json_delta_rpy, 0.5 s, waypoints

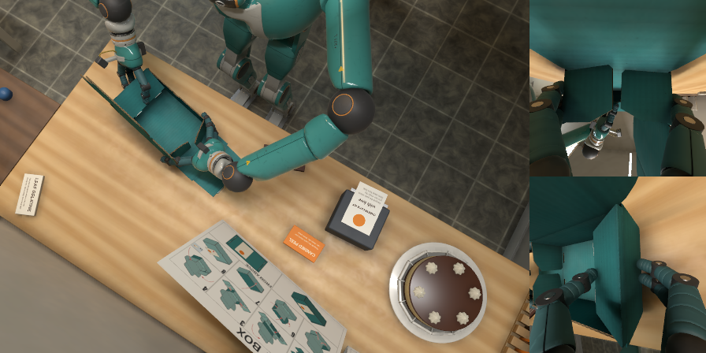R 455 -85 45, 47 34 -81, -12 -89 -44, 55, tips 0 -37 145, 12 34 146, -12 37 146. L 484 97 39, -11 -84 -54, 99 -14 3, 126, tips 0 80 143, 12 -77 145, -12 -78 144. Base. Camera 636 465 1105, -17 -13 -98, -57 82 -1

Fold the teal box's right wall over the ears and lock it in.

{"right": {"position": {"x": -3.1, "y": -7.5, "z": -11.9}, "rotation": {"roll": -11.4, "pitch": -4.9, "yaw": -2.2}, "grip": 0.32, "thumb": {"thumb_x": 0.0, "thumb_y": 8.2, "thumb_z": 0.1}, "index": {"index_x": 0.0, "index_y": -6.8, "index_z": 0.1}, "middle": {"middle_x": 0.0, "middle_y": -8.3, "middle_z": 0.1}}, "left": {"position": {"x": -0.6, "y": -3.2, "z": -0.4}, "rotation": {"roll": 0.0, "pitch": 0.1, "yaw": -0.3}, "thumb": {"thumb_x": 0.0, "thumb_y": -1.9, "thumb_z": 0.5}, "index": {"index_x": 0.0, "index_y": 1.4, "index_z": 0.5}, "middle": {"middle_x": 0.0, "middle_y": 0.6, "middle_z": -0.1}}}
